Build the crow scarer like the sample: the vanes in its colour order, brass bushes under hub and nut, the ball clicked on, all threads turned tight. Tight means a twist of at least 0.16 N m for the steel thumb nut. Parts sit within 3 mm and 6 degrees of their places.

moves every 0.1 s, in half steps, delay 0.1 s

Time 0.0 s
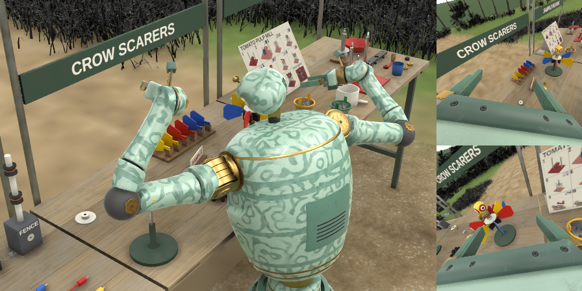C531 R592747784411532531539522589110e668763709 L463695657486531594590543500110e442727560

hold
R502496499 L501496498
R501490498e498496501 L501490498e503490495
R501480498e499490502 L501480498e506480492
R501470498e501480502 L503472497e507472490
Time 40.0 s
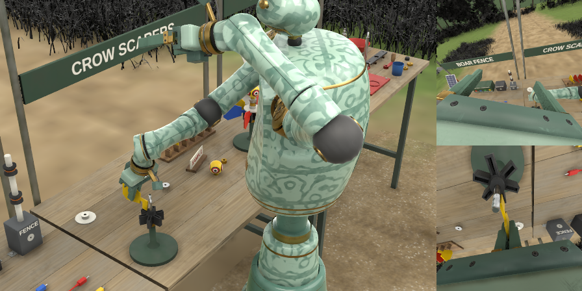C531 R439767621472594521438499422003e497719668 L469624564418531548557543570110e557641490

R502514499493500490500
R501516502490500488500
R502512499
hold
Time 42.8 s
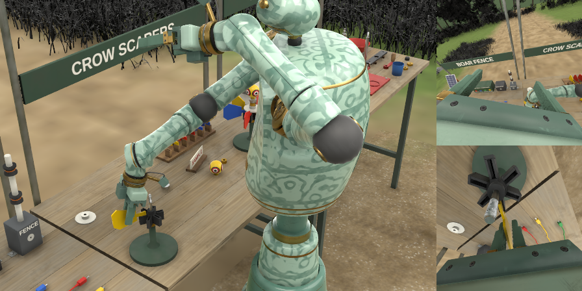C531 R437774601479597489544500410013e493713664 L468624564418531548557543570110e557641490

hold
hold
R505472503500500500517
R513444509e488494529
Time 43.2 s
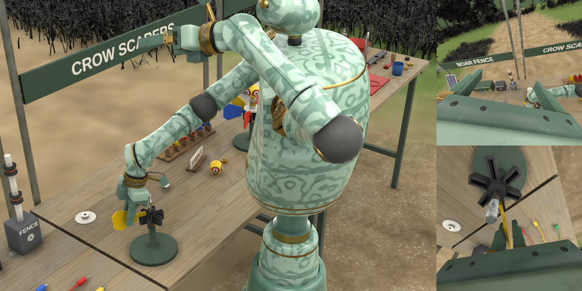C531 R438772600479597488547499412024e493713665 L468624564418531548557543570110e557641490

R516430518500502500500e485494540
R520428532500506500500e487496548
R520440563500512500500
R520458590502518499500
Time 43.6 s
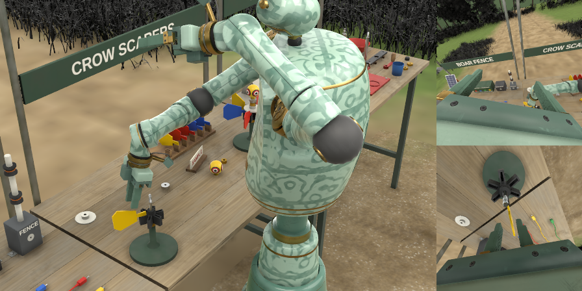C531 R442757608478597489543499410030e490712676 L468624564418531548557543570110e557641490

R521476606501520498500
R519486609499520498500
R517492609501522498500
R517494609501522498500
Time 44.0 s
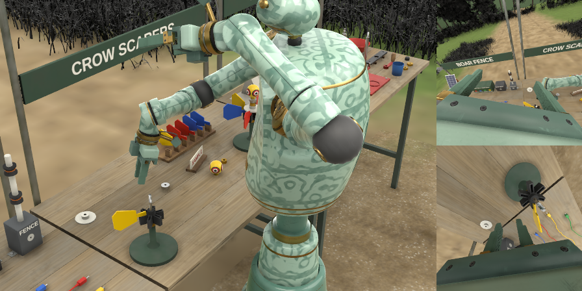C531 R445753628477597492530499405030e492715692 L468624564418531548557543570110e557642490

R520496611502520499500
R519498613502522499500
R518500611499522498500
R518502611499522498500
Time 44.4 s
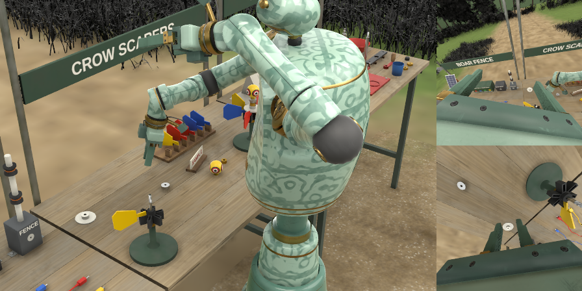C531 R449753652476597496515499401030e498714713 L469624564418531548557543570110e557642490

R518504611501522498500e552492578
R518504611502520499500e554490572
R517504609502520499500e556484569
R517506609502520499500
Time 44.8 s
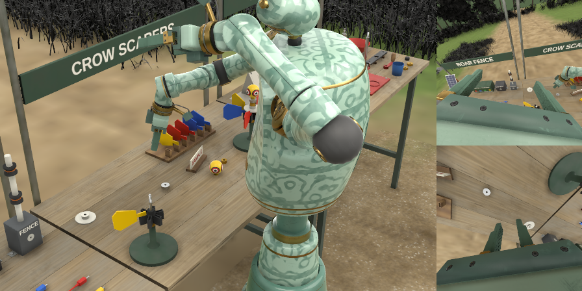C531 R454754679476597500497499400030e512711734 L469624564418531548557543570110e557642490

R517508608499520498500
R517510608499520498500
R517512609502522499500
R517512608502522499500
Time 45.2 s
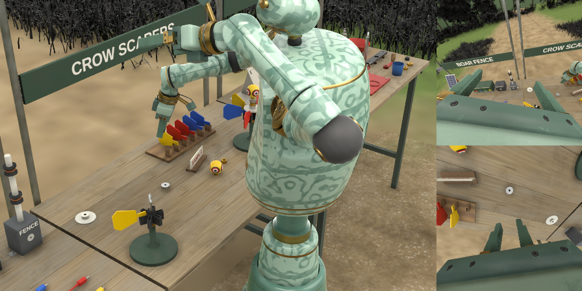C531 R457755701477597503484499401030e523706745 L468624564418531548557543570110e557642490

R517514608500520500500
R515516608500520500500
R516520606500520500500
R516522604500520500500
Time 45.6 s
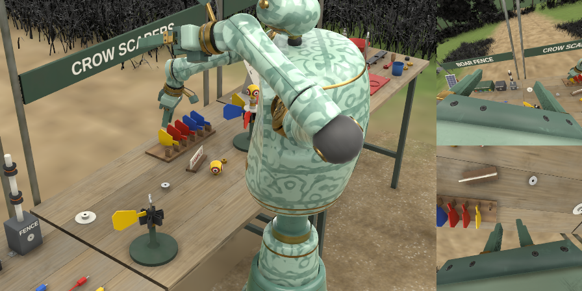C531 R461760727478597507466499406030e537697755 L469624564418531548557543570110e557642490

R516526604500520500500
R516530604502520499500
R515536602502520499500
R514542598500522500500
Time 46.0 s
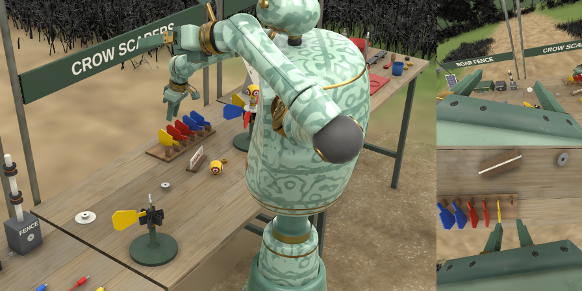C531 R464765747480597510454500411030e542692757 L469624564418531548557543570110e557642490

R512556590500522500500
R510566576500520500500
R508564554502516499500
R505552532502512499500
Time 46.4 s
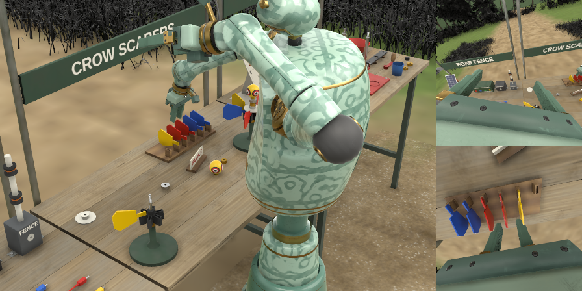C531 R466780767482598513440500420030e543697756 L469624564418531548557543570110e557641490

R502530514
hold
hold
hold
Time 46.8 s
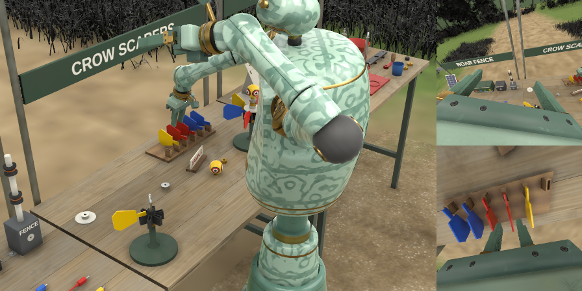C531 R467783769483598514438500422030e542699755 L469624564418531548557543570110e557641490

hold
hold
R498520501
R494540502
R492550502
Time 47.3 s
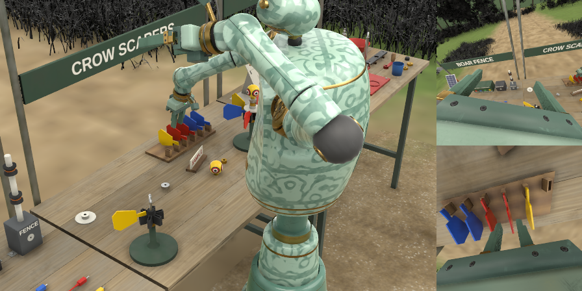C531 R466788769483598514438500422030e540703753 L469624564418531548557543570110e557641490

R493550504
R493548504501498502500
R495540504501498502485
R497526503
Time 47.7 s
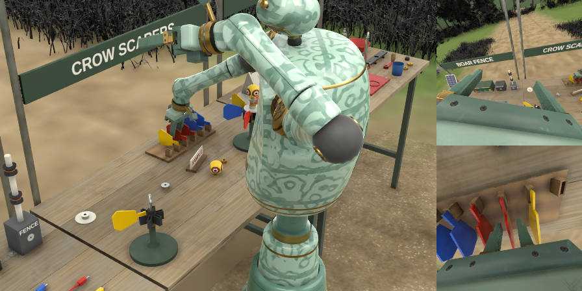C531 R465798770482598513439500421030e537708749 L468624564418531548557543570110e557641490

R498512501
R500504500
hold
hold
R500500500500500500485
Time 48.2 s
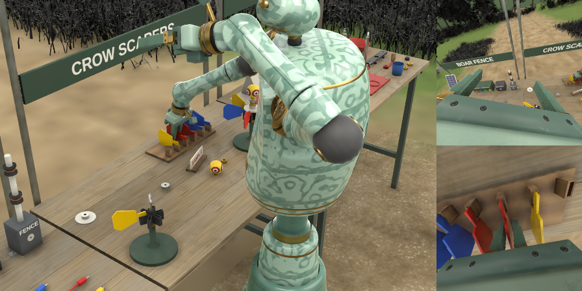C531 R464800770482597514439500421015e535711747 L469624564418531548557543570110e557641490

hold
hold
hold
R500496500
R500478500
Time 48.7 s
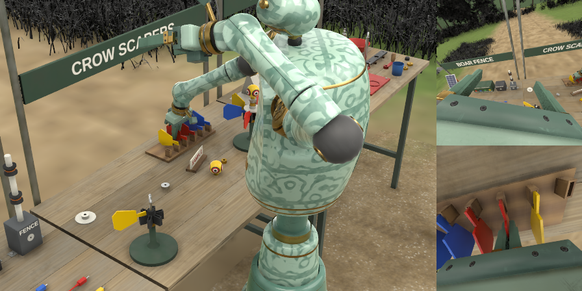C531 R464800770482597514439500421003e535711747 L469624564418531548557543570110e557641490

R500458500
R501444496
R499438488
R496426472
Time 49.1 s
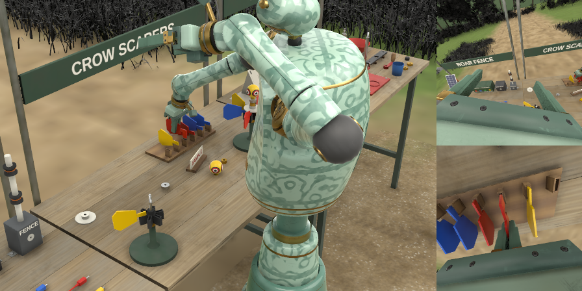C531 R464789769482597514439500421003e539704752 L469624564418531548557543570110e557641490

R492420452500500500500
R487424435
R485438421
R482448411500500500500
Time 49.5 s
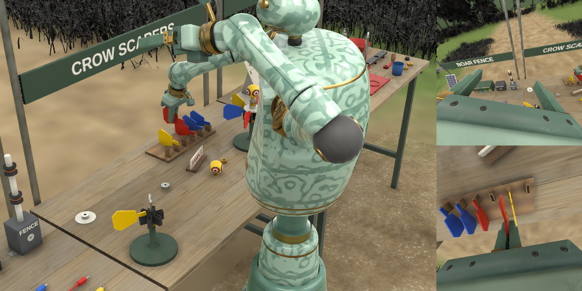C531 R462773756482597514439500421003e540697755 L469624564418531548557543570110e557641490

R481456406
R481464401
R481470401
R483474399500500500500
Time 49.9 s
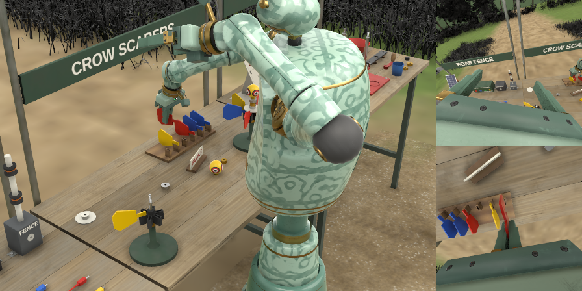C531 R458765737481597515439500421003e536699754 L469624564418531548557543570110e557641490

R481478399
R480480397
R481482399501500502500
R483486399
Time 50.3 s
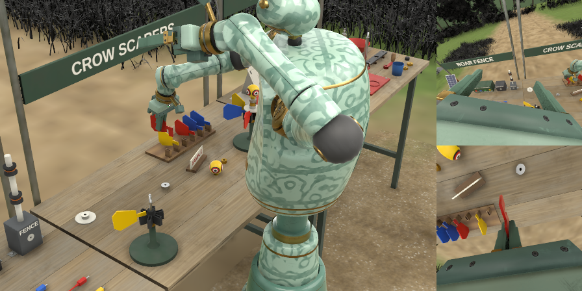C531 R453760712481597515438500421003e523707745 L468624564418531548557543570110e557641490

R482488397
R482488397
R482490397
R482494397
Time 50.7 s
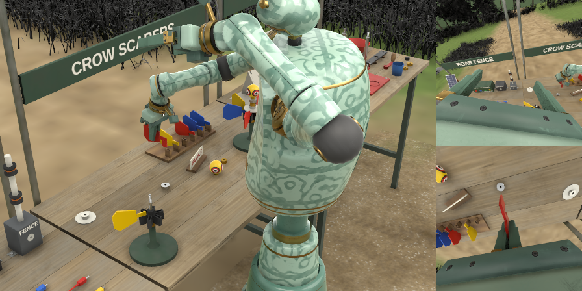C531 R450758692480597516438500421003e513710736 L468624564418531548557543570110e557641490

R484496396501500502500
R484496396e452514420
R485498398e455512417
R484500396e458506414
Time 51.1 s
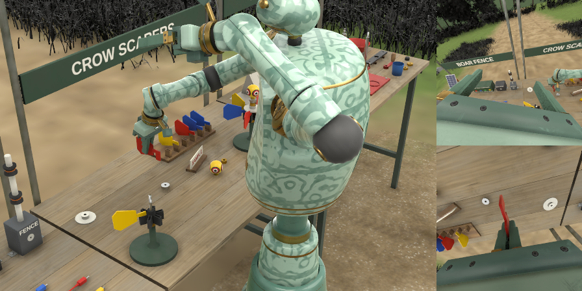C531 R446757669480597516438500421003e501713720 L468624564418531548557543570110e557641490

R484502396e464504413
R487504398
R489508397501500502500
R491514398
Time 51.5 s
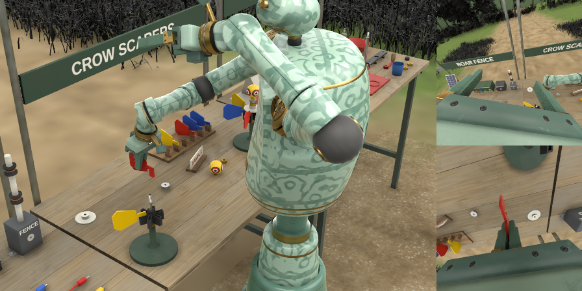C531 R442758643480596517438501422003e491714695 L468624564418531548557543570110e557641490

R495520404
R498522421
R500520444499500502500
R502512472
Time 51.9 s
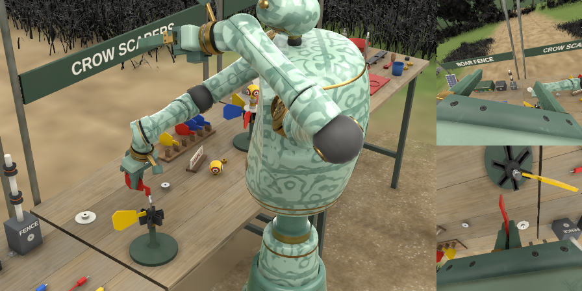C531 R441762626479596517438501422003e490713678 L468624564418531548557543570110e557641490

hold
hold
hold
R495502491500498500500
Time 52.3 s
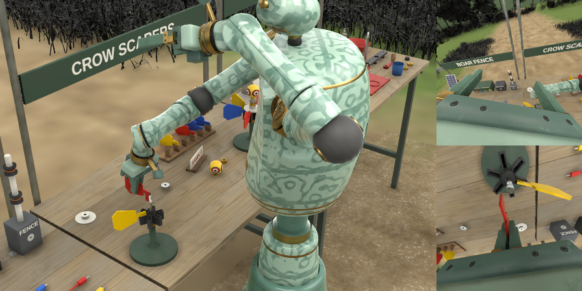C531 R441763625478596517438500422003e491714677 L468624564418531548557543570110e557641490

R492504481502496501500
R491504478502496501500
R491506482502496501500
R493508492506496507500
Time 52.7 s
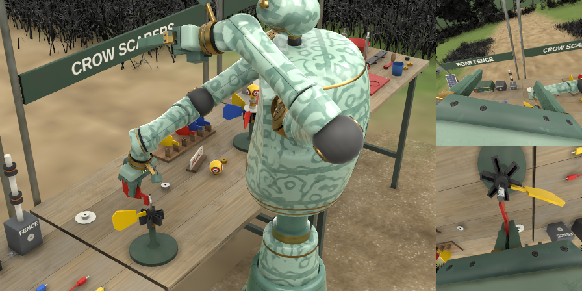C531 R439764620478596518440501420003e490712672 L468624564418531548557543570110e557641490

R498510499508498512500
R501512502505500509500
R502512499
R504512499497500497500
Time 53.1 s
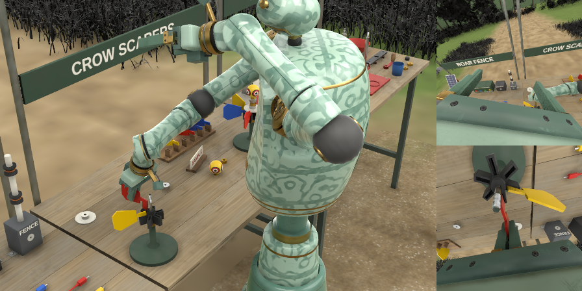C531 R439767620472594521441501419003e491713671 L469624564418531548557543570110e557641490

R504512499493500492500
R502514499493500490500
R500514500493500490500
R502510499494500493500
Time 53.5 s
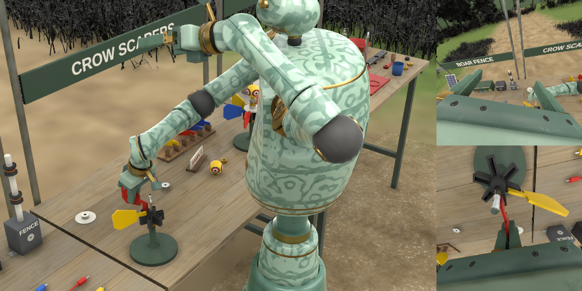C531 R439770620479596517441501419003e491713671 L468624564418531548557543570110e557641490

R502504499497500497500
hold
hold
R502510499499500498500
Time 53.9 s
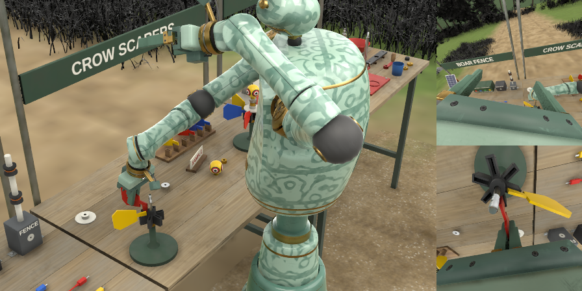C531 R439771620480597516441501419003e491713671 L468624564418531548557543570110e557641490

R502522499499500496500
R502520499
R501512498498498501510
R495504491498484501500
